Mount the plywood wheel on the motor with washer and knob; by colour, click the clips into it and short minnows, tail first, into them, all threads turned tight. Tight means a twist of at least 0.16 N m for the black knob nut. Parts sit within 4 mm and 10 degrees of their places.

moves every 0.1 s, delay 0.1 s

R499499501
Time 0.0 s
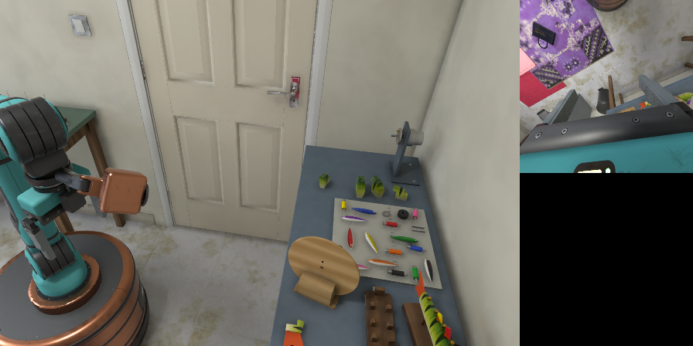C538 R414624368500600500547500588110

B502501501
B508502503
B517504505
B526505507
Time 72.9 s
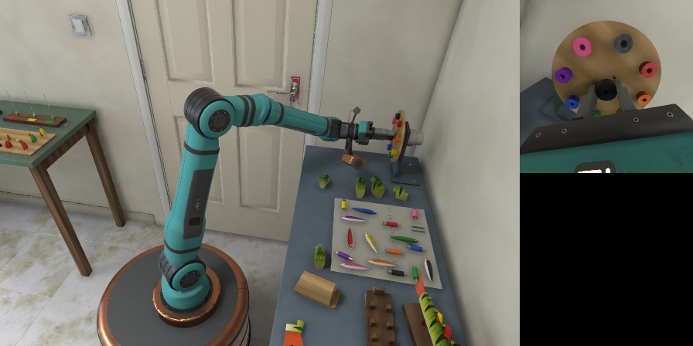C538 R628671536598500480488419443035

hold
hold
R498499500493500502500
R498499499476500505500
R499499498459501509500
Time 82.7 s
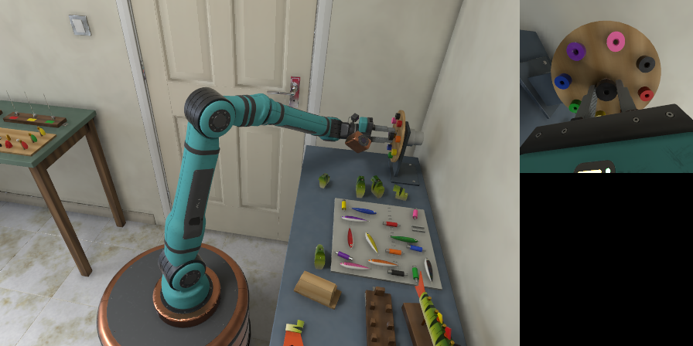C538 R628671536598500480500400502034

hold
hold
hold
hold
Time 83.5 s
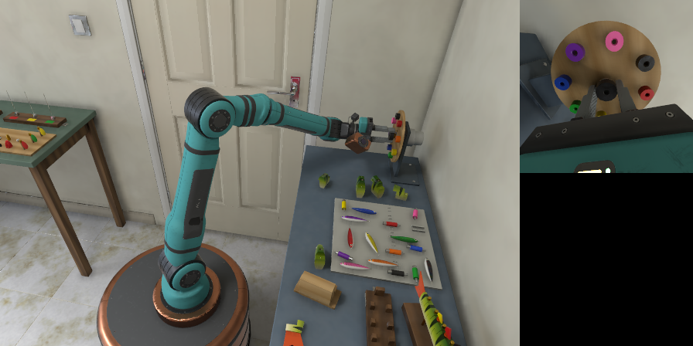C538 R628671536598499480498400495034

R498499498537500493500
R498499498527500495500
hold
hold
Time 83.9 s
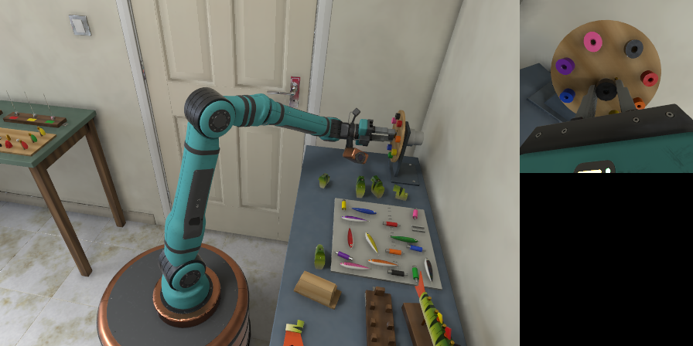C538 R628671536598499480491409460034

hold
hold
hold
hold
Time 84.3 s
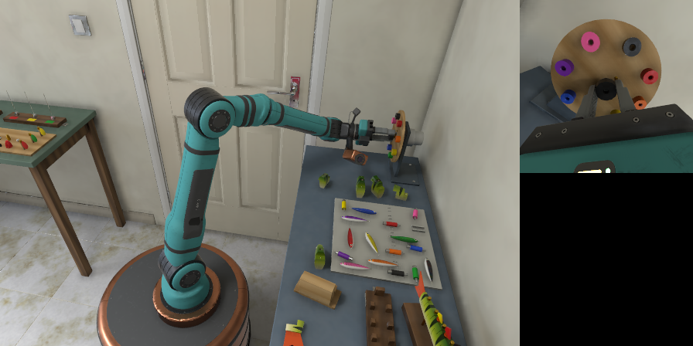C538 R628671536598500480491410458033

hold
hold
hold
hold
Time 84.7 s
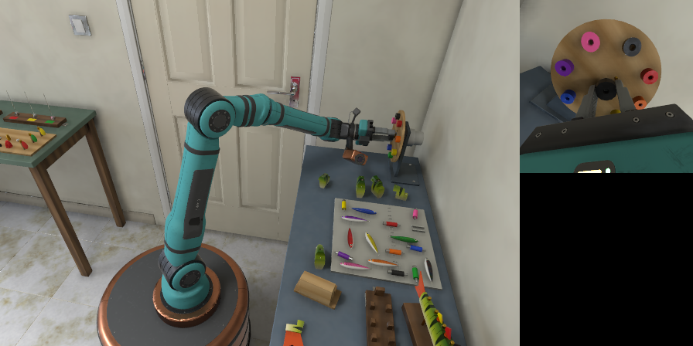C538 R628671536598499480491410458033

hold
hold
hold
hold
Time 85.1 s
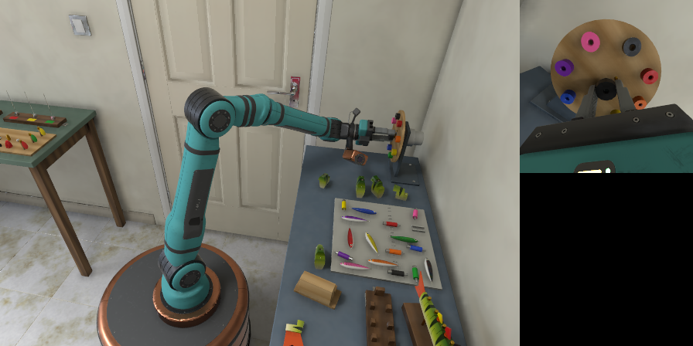C538 R628671536598499480491410458033

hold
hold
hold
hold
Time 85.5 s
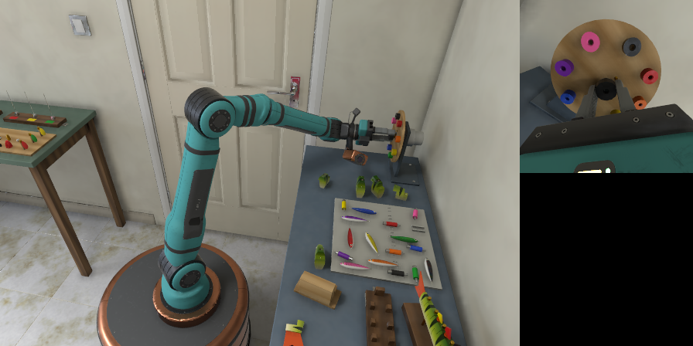C538 R628671536598499480491410458033

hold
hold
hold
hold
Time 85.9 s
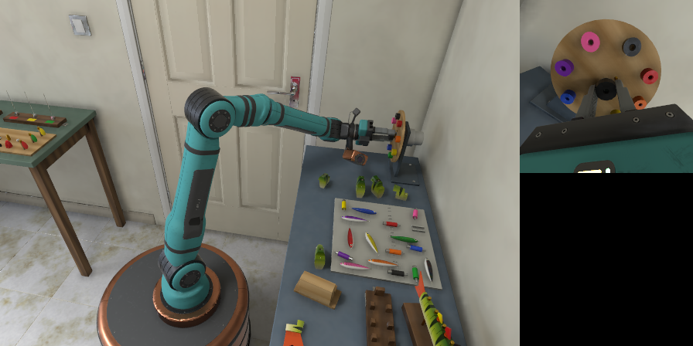C538 R628671536598499480491410458033

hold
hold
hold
R499498500500500501500
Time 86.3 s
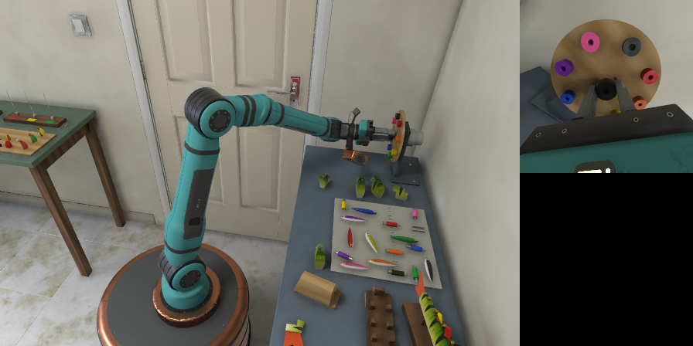C538 R628671536598499480490410458033

hold
hold
hold
R499498500509500499500
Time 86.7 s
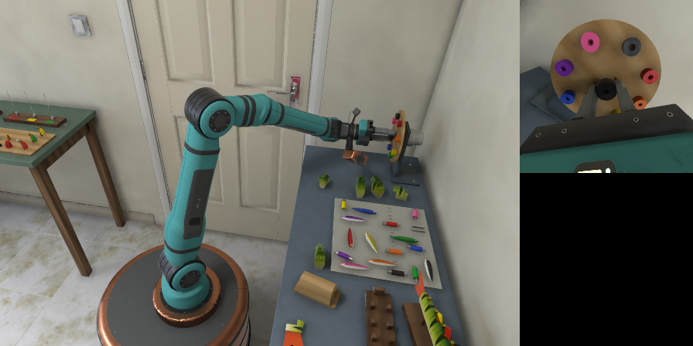C538 R628671536598499480491410457033

R499498500516500497500
R499498499516500497500
R499498499499500500500
hold
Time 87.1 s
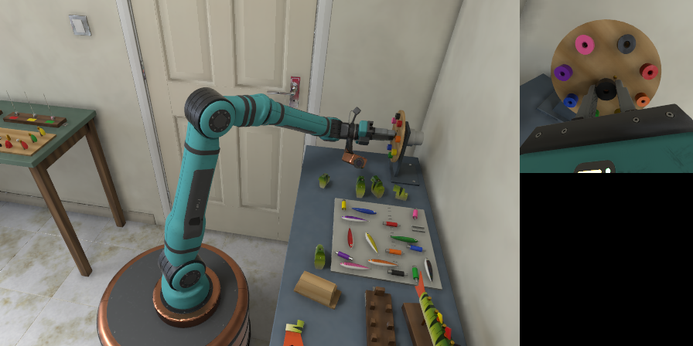C538 R628671536598499480488416447033

hold
hold
hold
R499498499504500499500
R499498499509500499500
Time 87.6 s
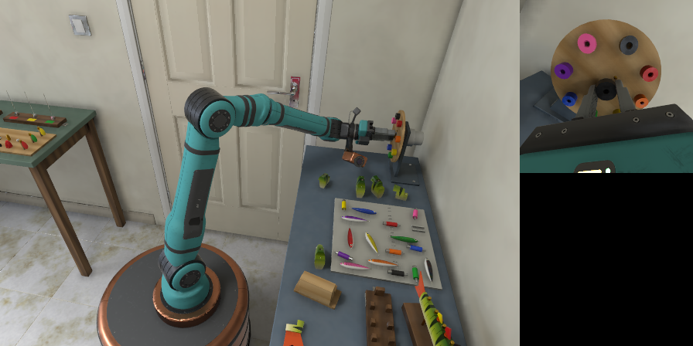C538 R628671536598499480489413452033

R499498499510500499500
hold
hold
hold
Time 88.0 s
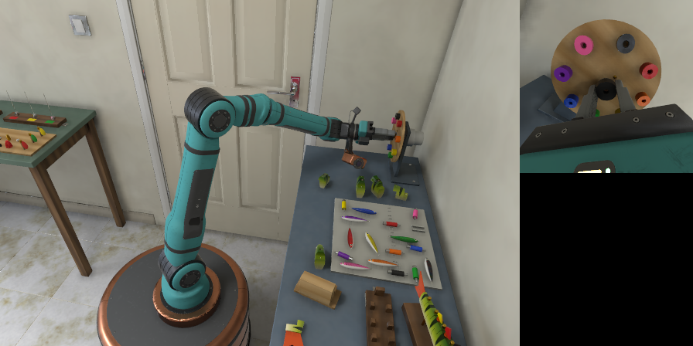C538 R628671536598500480488417445033

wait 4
R499497499
hold
hold
R499497499500500500512
R499497499499500500500
hold
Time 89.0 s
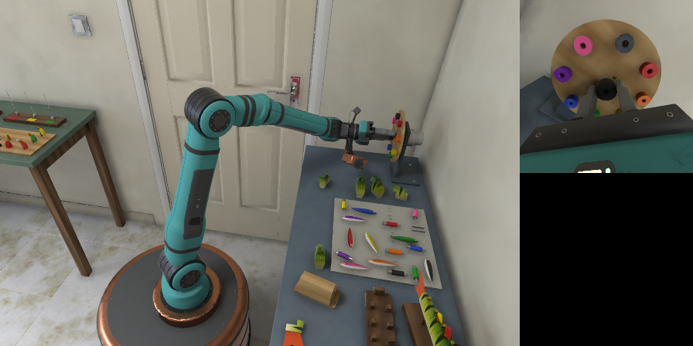C538 R628671536598499480488417445044

R498500500
R493500501
R485500501499499501500
R466502496493496503500
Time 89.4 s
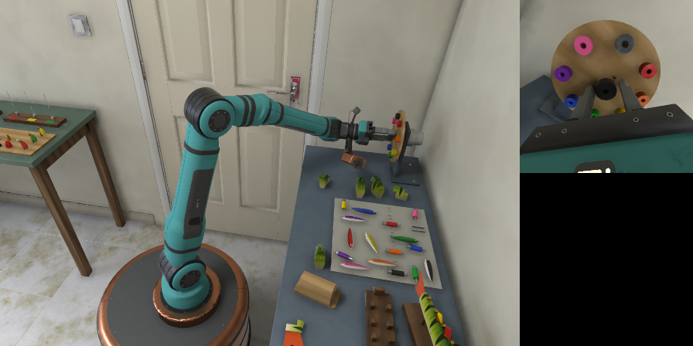C538 R627671536598499480488417446045

R450504489485491506500
R452506477475487509500
R466507466467484511500
R482509456460482512500
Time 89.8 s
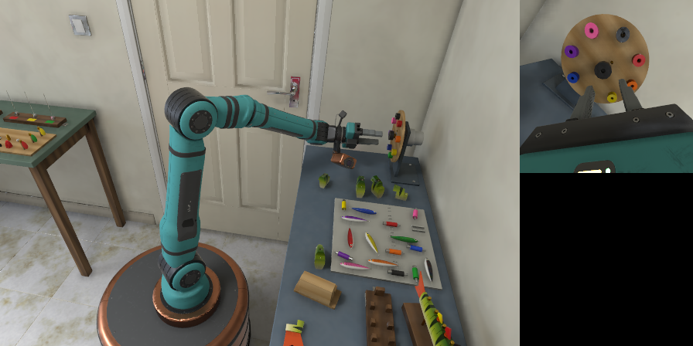C538 R614673532599503489499408461045

R489509449455480513500
R490509444452479512500
R490508443451478511500
R489509442450477510500
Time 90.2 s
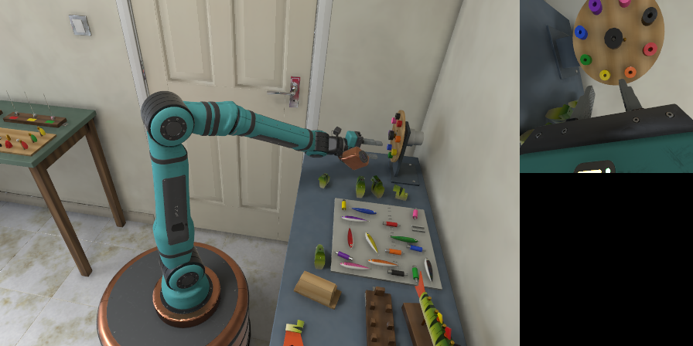C538 R610676516598517507516402514045

R490509443450477510500
R490510442450476511500
R490510442451475511500
R490510440451474512500
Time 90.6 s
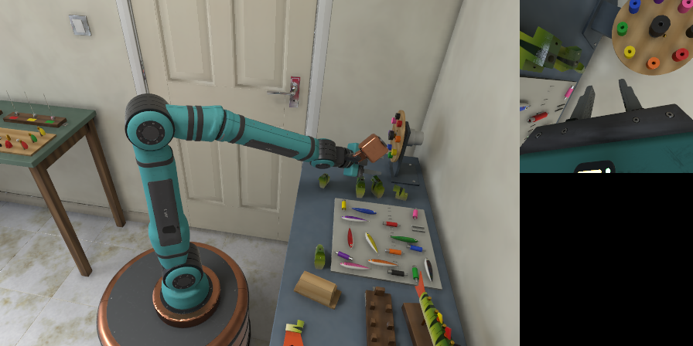C538 R608680497592536518514429569045

R489510439452473512500
R490511438452472514500
R490512438453471516500
R490511438455469518500
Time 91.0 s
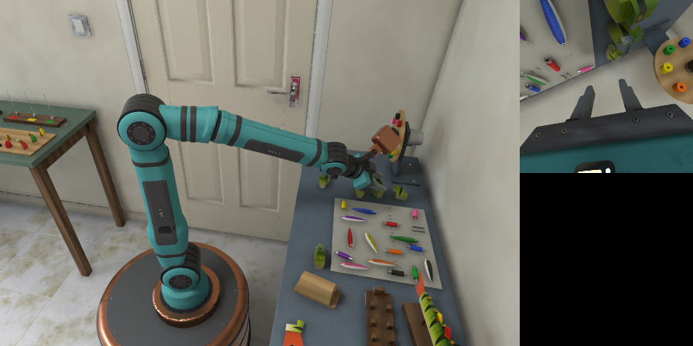C538 R605683477579559519494477597045

R490511438457467520500
R491510437459465523500
R494510435461464525500
R502512430463464528500
